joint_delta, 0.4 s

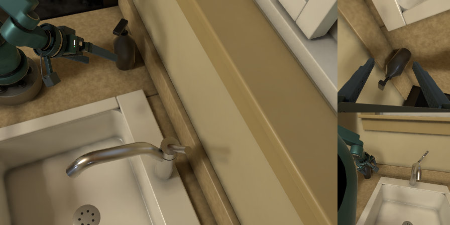R joints 5 -8 128 49 50 -140, 234 88 154, 35 55 -76, -87 -11 -48, 80. Camera 535 -341 795, -11 49 -86, 92 39 11

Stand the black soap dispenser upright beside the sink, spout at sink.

R363486618715337614500
